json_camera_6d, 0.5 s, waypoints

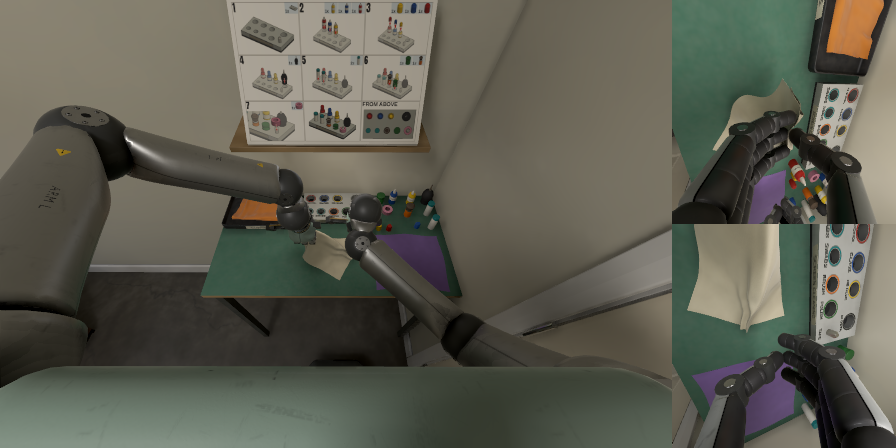R 68 22 772, 0 23 97, 0 -97 23, 0, tips 0 -9 145, 23 3 146, 0 6 147, -23 2 146. L -95 30 767, 1 23 97, 0 -97 23, 0, tips 0 15 144, 23 4 144, 0 -2 147, -23 2 145. Base. Head 0 54. Camera 783, 0 -58 -81
{"right": {"position": [0.068, 0.022, 0.772], "rotation": [-1.000, 0.000, 0.000, 0.000, -0.974, 0.226], "gripper": 0.000, "thumb": [0.000, -0.009, 0.145], "index": [0.023, 0.003, 0.146], "middle": [0.000, 0.006, 0.147], "ring": [-0.023, 0.002, 0.146]}, "left": {"position": [-0.095, 0.030, 0.767], "rotation": [-1.000, -0.002, 0.008, 0.003, -0.974, 0.228], "gripper": 0.000, "thumb": [0.000, 0.015, 0.144], "index": [0.023, 0.004, 0.144], "middle": [0.000, -0.002, 0.147], "ring": [-0.023, 0.002, 0.145]}, "base": [0.000, 0.000, 0.000], "head": [0.001, 0.948]}

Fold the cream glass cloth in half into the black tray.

{"right": {"position": [0.068, 0.034, 0.777], "rotation": [-0.995, -0.081, -0.052, 0.061, -0.949, 0.310], "gripper": 0.053, "thumb": [0.000, -0.037, 0.145], "index": [0.023, 0.030, 0.147], "middle": [0.000, 0.034, 0.147], "ring": [-0.023, 0.033, 0.146]}, "left": {"position": [-0.095, 0.030, 0.767], "rotation": [-1.000, -0.002, 0.008, 0.003, -0.974, 0.228], "gripper": 0.000, "thumb": [0.000, 0.009, 0.141], "index": [0.023, 0.004, 0.145], "middle": [0.000, 0.003, 0.144], "ring": [-0.023, 0.002, 0.144]}, "base": [0.000, 0.000, 0.000], "head": [0.001, 0.948]}
